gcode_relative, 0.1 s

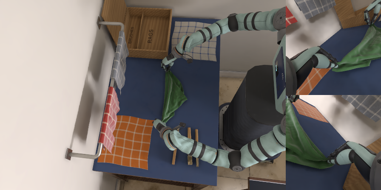R 592 -136 35, 7 18 -98, 93 34 13, 0, tips 14 35 105, 19 43 106, 3 38 105. L 594 178 45, -4 -37 -93, -90 42 -14, 0, tips 12 -38 105, 18 -43 106, 2 -40 106. Base. Camera 519 560 1364, 13 -37 -92, -99 -12 -9

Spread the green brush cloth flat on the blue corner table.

T1 G91 G1 X3.1 Y0.0 Z-2.6
T2 G91 G1 X3.1 Y0.1 Z-2.2
